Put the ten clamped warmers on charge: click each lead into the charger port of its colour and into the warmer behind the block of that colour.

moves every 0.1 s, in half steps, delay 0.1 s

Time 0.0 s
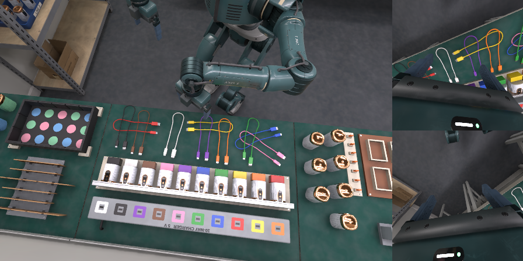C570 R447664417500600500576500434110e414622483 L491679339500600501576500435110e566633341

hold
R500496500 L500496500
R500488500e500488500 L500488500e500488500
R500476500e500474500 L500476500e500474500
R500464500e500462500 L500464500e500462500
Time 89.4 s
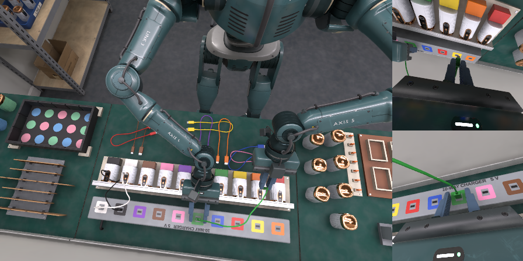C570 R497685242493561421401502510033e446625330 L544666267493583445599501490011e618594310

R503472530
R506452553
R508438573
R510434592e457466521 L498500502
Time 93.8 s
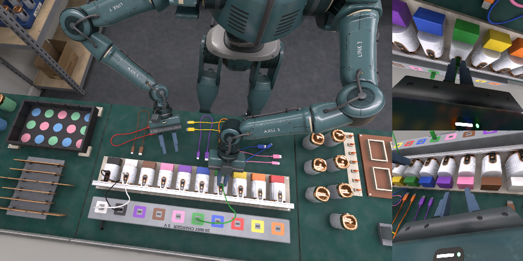C570 R471694300518554417402502480033e410620376 L515690272492582443600503491011e587612307

L500500502
hold
hold
hold
R500500500500500500492 L500500502502500500519
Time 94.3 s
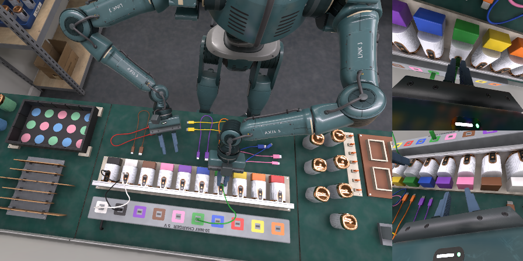C570 R471694300518554418402502481033e410620376 L515690272492583444600503490011e587612307

hold
L500500500500500500500
hold
L502498500e496492500
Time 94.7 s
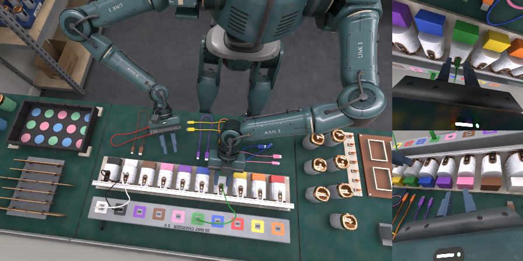C570 R471694300518554418402502481025e410620376 L515690272492583445599503490030e587612307

L503484508
R502500500 L502464520
R510498501500502500500 L506442535500502498500
R520492502500504500500 L511426546499508494500e519448494
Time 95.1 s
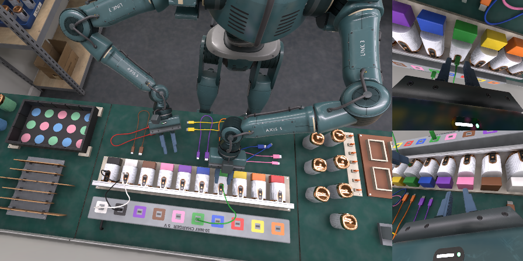C570 R471694300517554418402502481025e410620376 L515685275492583445599503490030e589607307

R540482507502508500500 L523438543494528481500
R555476510504512500500 L534458536490548467500
R567472512506514501500 L547480528487566452500e518440504
R569472510506514501500e534526433 L554492522487578442500e513436508
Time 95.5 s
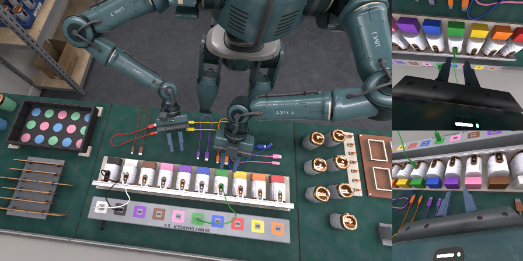C570 R481690301512555418401503487025e413624368 L521673284492581442593485465030e594595307

R569476512506514501500e542530428 L556498521485582436500e509438509
R571482514504514500500e552536430 L556498521483580436500e502440514
R571494514504514500500 L558500521483580434500e498448514
R571506512506514501500 L556502519484580432500e524484505
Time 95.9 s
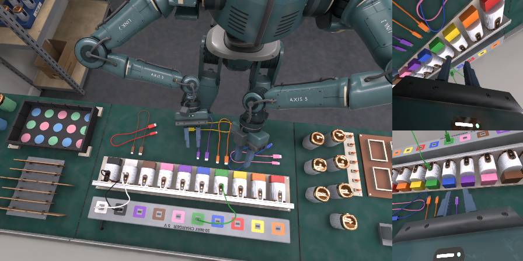C570 R496685304504559419400503497025e424631353 L533673288491577437542445428030e595582309

R569512512506514501500 L557510515484578430500e547524495
R569514512504514498500 L555520510484576430500e555546492
R565520512504514498500 L554528504482576427500e555556494
R555524510504512498500 L554534500482574427500e555558498
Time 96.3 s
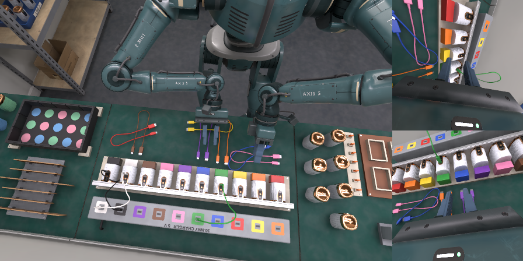C570 R510688307496562422400503508025e441643343 L545675291491572432467433434030e606589308

R536528506504510500500 L554538500482574425500e556560502
R518528504502506500500 L552536500483572424500e556558506
R506524503 L552534500483570424500e559552511
R500518500e502502504 L550534500482566425500e555548514
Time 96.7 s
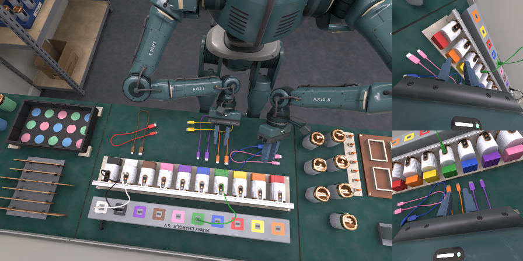C570 R517694308491564424401502514025e449648342 L556683291491567427411461476030e619601309

R500510500e500506502 L540528501487552440500e545540515
R500506500 L526518499491536459500e535530514
L512508499494518479500e519518508
L504502500
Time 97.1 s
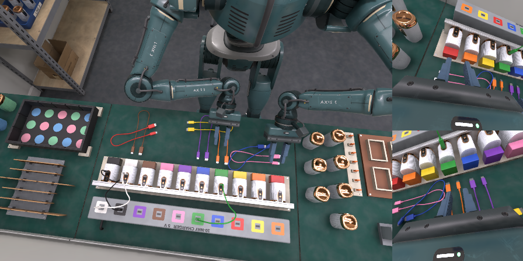C570 R517696308491564424401503514025e449648342 L564688291490564423401498511030e626607312

hold
hold
R497510488500500500497
R495520471502498500500
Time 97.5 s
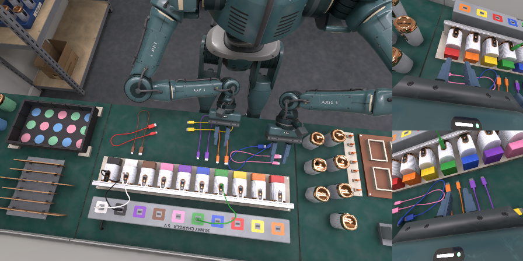C570 R517696308491564424401503514025e448648342 L564688291490563423401498512030e626608312

R493528457502496500500
R492534451500494500500
R494534461500496500500
R497528477
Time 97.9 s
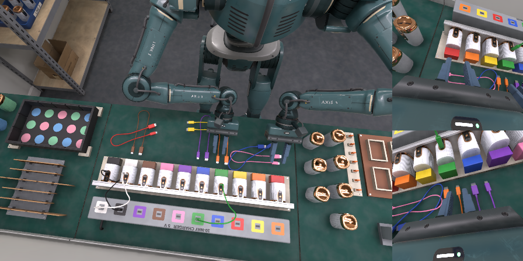C570 R515702299493564424401502511022e447647342 L564688291490563423401498511030e626608312

R499520492
R500514498500498500500
hold
hold
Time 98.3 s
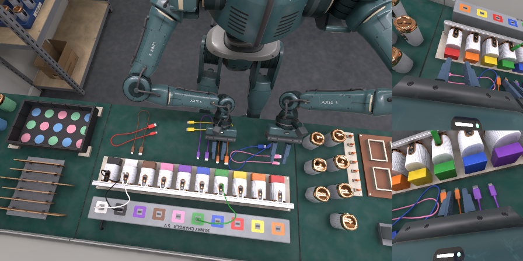C570 R515706297493564424401502510023e448648342 L564688291490563423401498511030e626608312

hold
R500504500502500500477 L500502500500500500540
L500500500500500500540
R502504500 L500500498500500500540
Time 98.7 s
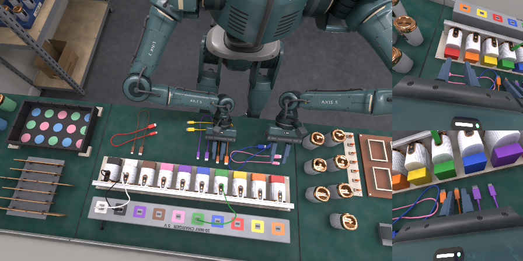C570 R515706297493565424401502511011e448648342 L564688291490563423401498511030e626608312

R502504500500500498500 L500500498500500500540
L500500500500500500540
L500500500500500500540
L500500500500500500540
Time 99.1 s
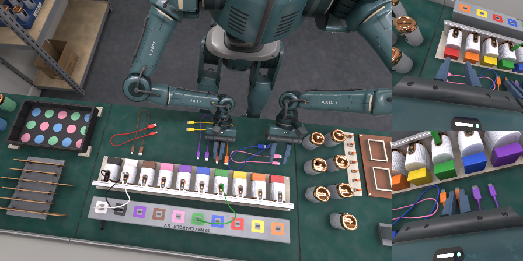C570 R515706297493564424401502511011e448648342 L564688291490563423401498511043e626608312

L500500498500500500540
L500500500500500500540
L500500500500500500539
L500502500
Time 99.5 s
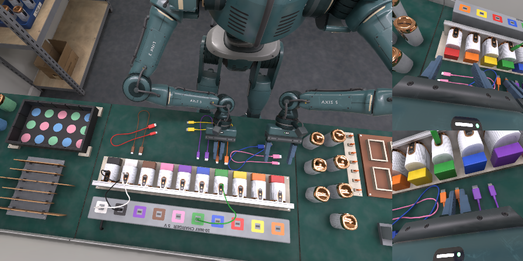C570 R515706297493564424401502511010e448648342 L564688291490563423401498511079e626608312

hold
hold
hold
R502496500 L500500500
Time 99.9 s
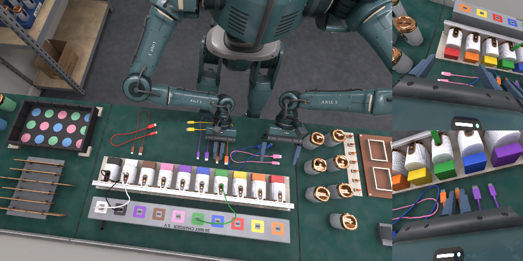C570 R515706297493564424401502511010e448648342 L564688291490563423401498512100e626608312

R502482500 L500498504e506506503
R500454498 L501496508e513510506
R502424500500498500500 L500496514e515518508
R504402500500496500500 L500494516e513516508
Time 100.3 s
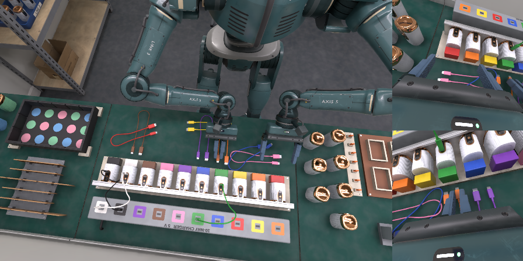C570 R516697297494565424401503510010e446644341 L564687292490563423401498511100e628610313

R506388501500494500500 L500494516e511516507
R510382501500492500500 L500494516e509516507
R512380501500490500500 L500494518e509516507
R510378501500490500500 L500494518e509516507
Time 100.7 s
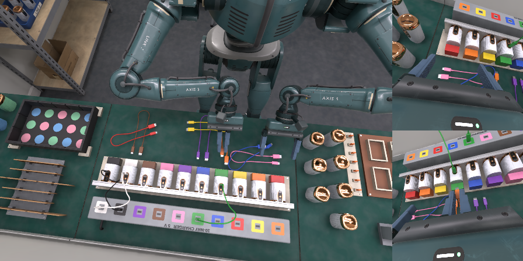C570 R517672297499565424400503503010e443634336 L564686296490563423401498511100e631613314

R510378501500490500500 L500494518e507516507
R512378503500490500500 L500494518500498500500e507518507
R512378503500490500500 L500494516e507518507
R512378501500490500500 L500494516e505516507
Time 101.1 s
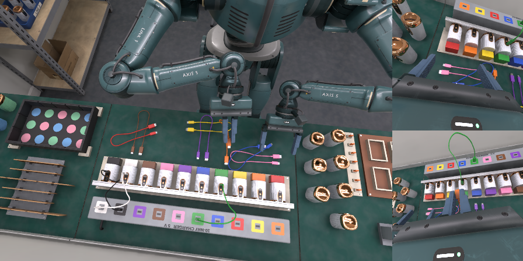C570 R520646298505565424400503495010e443621331 L564685300491563423401498510100e632617316

R512380501500488500500e504424482 L500494516
R512382499500488500500e499402488 L500494516
R510390497500490500500e499410494 L500494518e498506500
R507404493500490500500 L502494518e496504500
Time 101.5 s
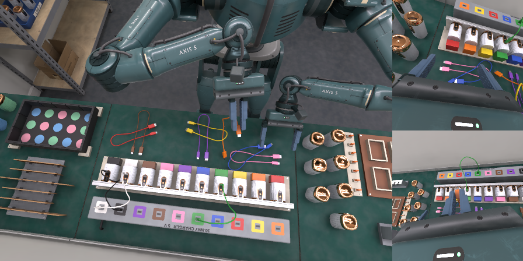C570 R522621298511564424401502487010e444603328 L565683303491563423401498510100e632618316

R504424486500490500500 L500494516
R502448480500492500500 L500494516
R503472478500492500500 L500492516
R503488478500490500500 L492494515
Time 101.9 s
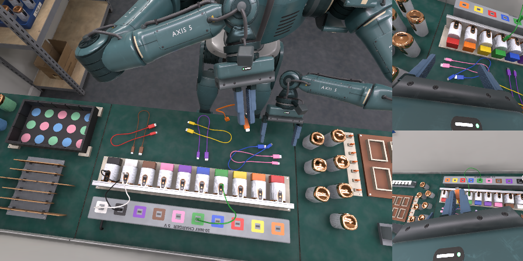C570 R523608295516565425402502480010e443597329 L565682307491563423401498510100e632619316

R502496480500490498500 L474500515500498500500
R500500480500492498500 L448506514
R501502478500492500500 L420512513500500498500
R502502480500490500500 L400518511
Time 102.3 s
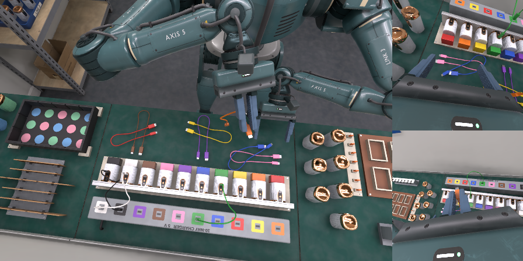C570 R523608290522564427404503474010e441598330 L554683310492563423400499509100e619625313

R502502480500490500500 L390520511e383540488
R502500484500492500500 L390518511e382526494
R501500488500494500500 L392518512e389524505
R501500492 L406516511
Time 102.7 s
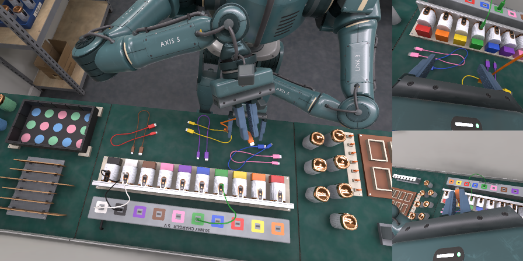C570 R524608287526565428405503468010e440600331 L531687313492563423400499509100e595633312

L431510508
L461506504
L484502500498502502500
hold
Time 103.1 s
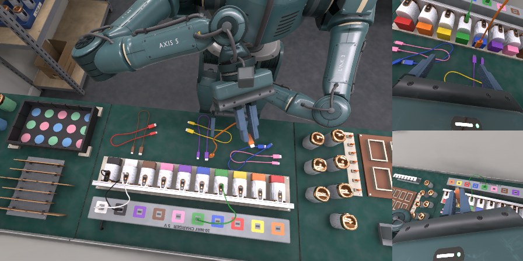C570 R524608286526564428405503468010e439600331 L521688314492563423400499509100e586635314

hold
hold
hold
hold
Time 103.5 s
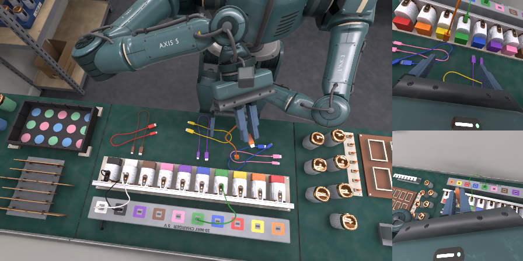C570 R524608286526564428405503468010e439600331 L521688314491563423400499510100e586635314

hold
hold
hold
hold
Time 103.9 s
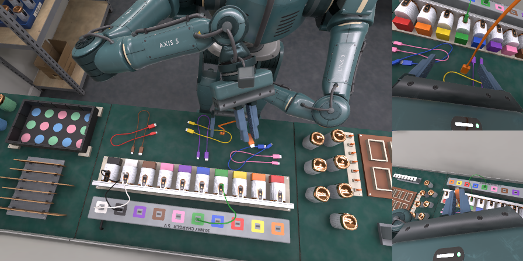C570 R524608286526564428405503468010e439600331 L521688314491563423400499510100e586635314

hold
hold
hold
hold
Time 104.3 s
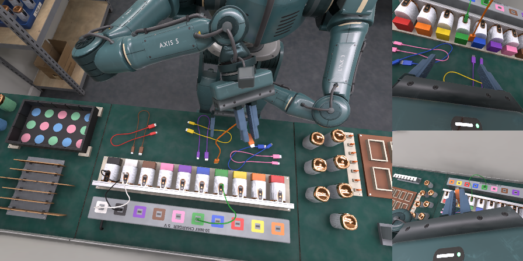C570 R524608286526564428405503468010e439600331 L521688314491563423400499510100e586635314

hold
hold
hold
hold
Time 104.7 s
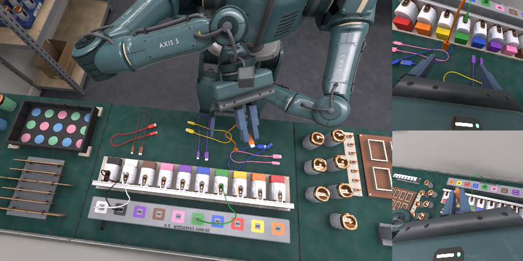C570 R524608286526564428405503468010e439600331 L521688314491563423400499510100e586635314

hold
hold
hold
hold
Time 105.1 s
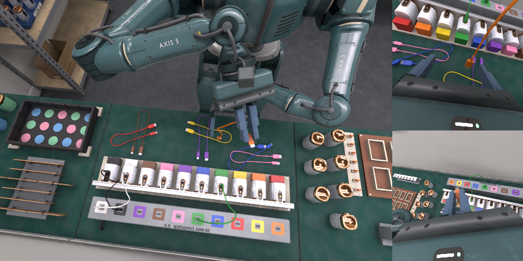C570 R524608286526564428405503468010e439600331 L521688314491563423400499510100e586635314

hold
hold
hold
hold
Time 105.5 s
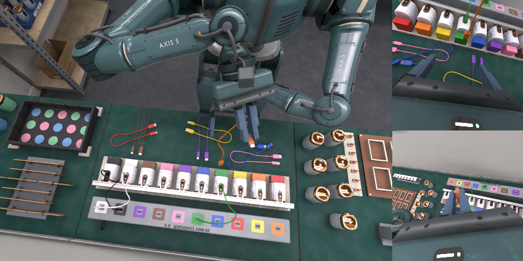C570 R524608286526564428405503468010e439600331 L521688314491563423400499510100e586635314

hold
hold
hold
hold
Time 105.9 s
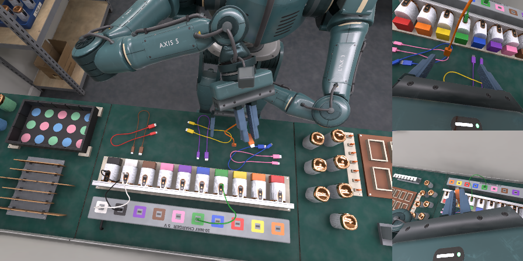C570 R524608286526564428405503468010e439600331 L521688314491563423400499510100e586635314

hold
hold
hold
hold
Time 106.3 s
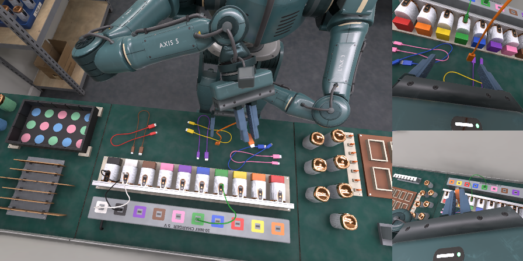C570 R524608286526564428405503468010e439600331 L521688314491563423400499510100e586635314

hold
hold
hold
hold
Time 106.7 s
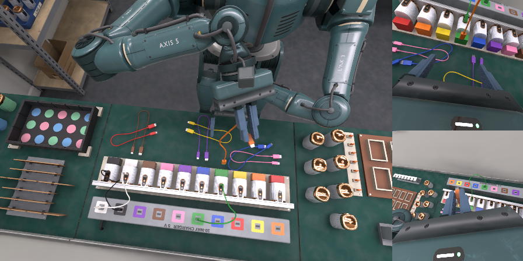C570 R524608286526564428405503468010e439600331 L521688314491563423400499510100e586635314

hold
hold
hold
hold
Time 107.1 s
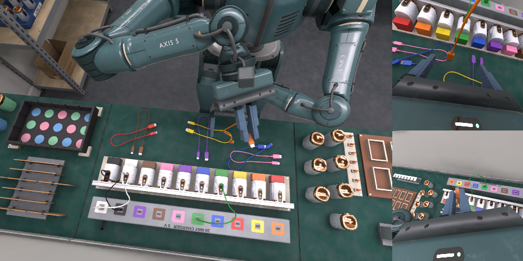C570 R524608286526564428405503468010e439600331 L521688314491563423400499510100e586635314

hold
hold
hold
hold
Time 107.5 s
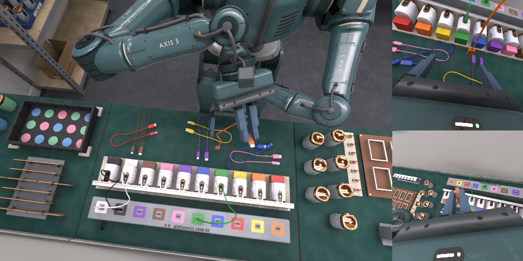C570 R524608286526564428405503468010e439600331 L521688314491563423400499510100e586635314

hold
hold
hold
hold
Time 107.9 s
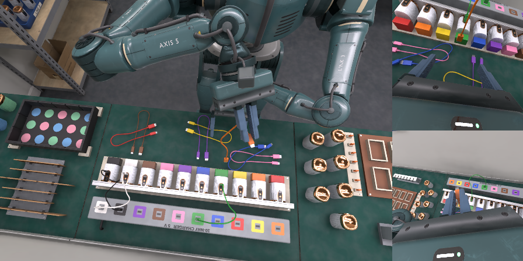C570 R524608286526564428405503468010e439600331 L521688314491563423400499510100e586635314

hold
hold
hold
hold
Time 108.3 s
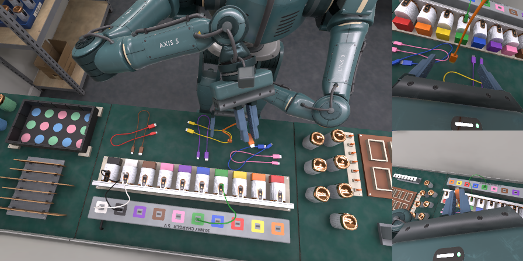C570 R524608286526564428405503468010e439600331 L521688314491563423400499510100e586635314

hold
hold
hold
hold
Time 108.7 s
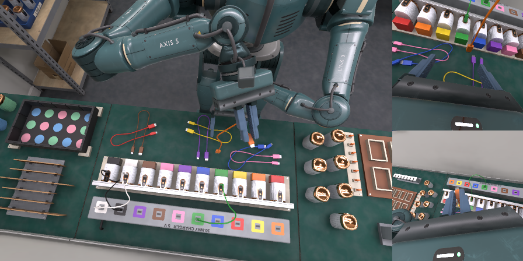C570 R524608286526564428405503468010e439600331 L521688314491563423400499510100e586635314

hold
hold
hold
hold
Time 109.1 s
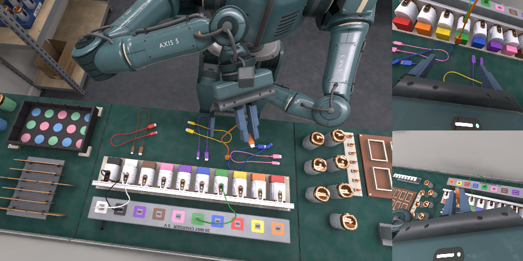C570 R524608286526564428405503468010e439600331 L521688314491563423400499510100e586635314

hold
hold
hold
hold
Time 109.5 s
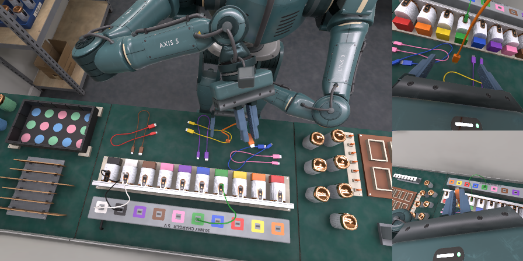C570 R524608286526564428405503468010e439600331 L521688314491563423400499510100e586635314

hold
hold
hold
hold
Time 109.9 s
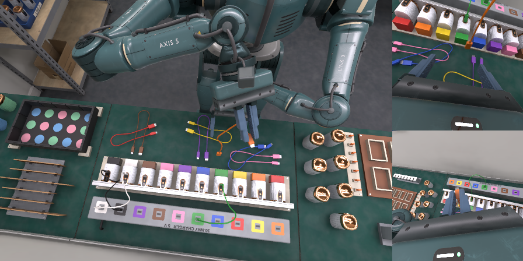C570 R524608286526564428405503468010e439600331 L521688314491563423400499510100e586635314

hold
hold
hold
hold
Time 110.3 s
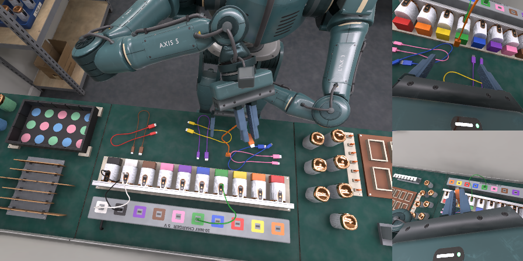C570 R524608286526564428405503468010e439600331 L521688314491563423400499510100e586635314

hold
hold
hold
hold
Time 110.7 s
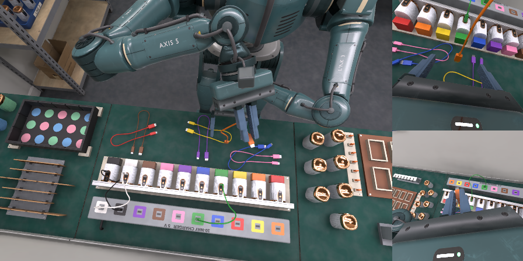C570 R524608286526564428405503468010e439600331 L521688314491563423400499510100e586635314

hold
hold
hold
hold
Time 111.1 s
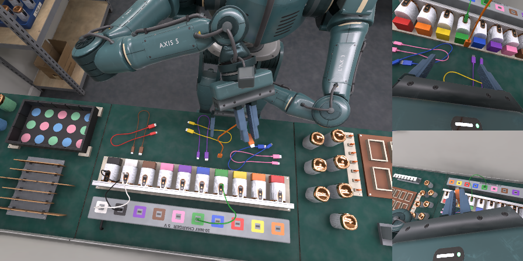C570 R524608286526564428405503468010e439600331 L521688314491563423400499510100e586635314

hold
hold
hold
hold
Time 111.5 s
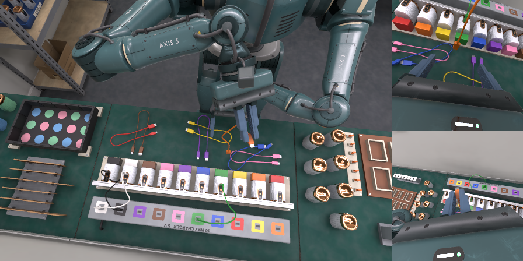C570 R524608286526564428405503468010e439600331 L521688314491563423400499510100e586635314

hold
hold
hold
hold
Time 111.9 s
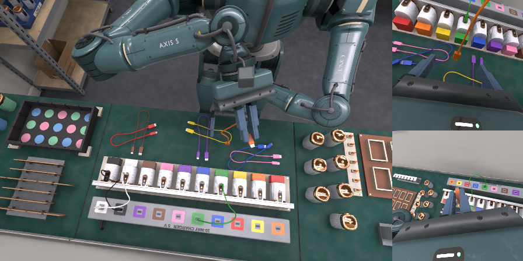C570 R524608286526564428405503468010e439600331 L521688314491563423400499510100e586635314

hold
hold
hold
hold
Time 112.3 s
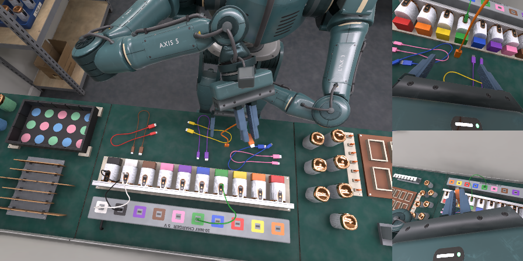C570 R524608286526564428405503468010e439600331 L521688314491563423400499510100e586635314

hold
hold
hold
hold
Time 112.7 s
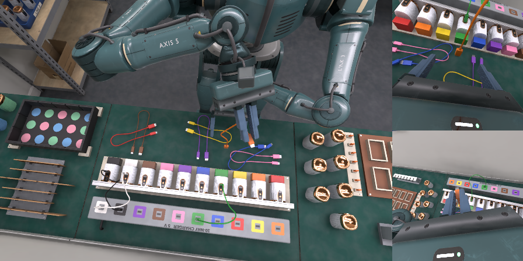C570 R524608286526564428405503468010e439600331 L521688314491563423400499510100e586635314

hold
hold
hold
hold
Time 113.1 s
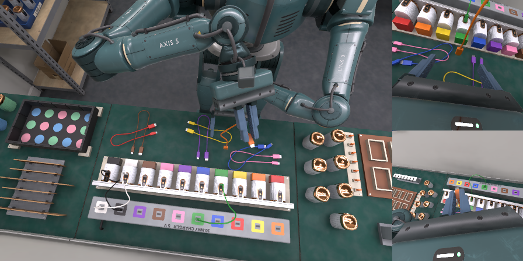C570 R524608286526564428405503468010e439600331 L521688314491563423400499510100e586635314

hold
hold
hold
hold
